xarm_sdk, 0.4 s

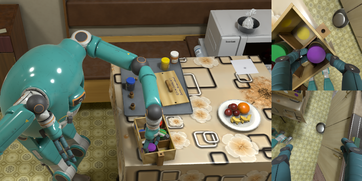R 286 -377 1082, 39 -1 -92, 62 -73 28, 126, tips 0 -75 146, 12 74 147, -12 74 147. L 548 -64 832, 0 -2 -100, -25 -97 2, 47, tips 0 33 145, 12 -32 146, -12 -31 147. Base. Camera 770 -1122 2241, -20 69 -70, 95 31 3
right.set_servo_cartesian([286.3, -377.2, 1082.4, 163.2, -16.1, 45.2])
right.set_gripper_position(850)
right.move_thumb(0.0, -74.9, 145.6)
right.move_index(11.5, 73.6, 146.7)
right.move_middle(-11.5, 73.6, 146.7)
left.set_servo_cartesian([547.8, -63.6, 831.6, 178.7, -0.2, -14.4])
left.set_gripper_position(316)
left.move_thumb(0.0, 32.8, 145.1)
left.move_index(11.5, -31.5, 146.5)
left.move_middle(-11.5, -31.0, 146.8)
base.move(0.0, 0.0, 0.0)

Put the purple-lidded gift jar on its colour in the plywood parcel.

right.set_servo_cartesian([286.0, -377.2, 1082.7, 163.2, -16.1, 45.2])
left.set_servo_cartesian([547.7, -63.4, 845.8, 178.7, -0.3, -14.4])
left.set_gripper_position(329)
left.move_thumb(0.0, 33.0, 145.2)
left.move_index(11.5, -33.2, 146.7)
left.move_middle(-11.5, -33.6, 147.0)
base.move(-0.2, -0.1, 0.0)
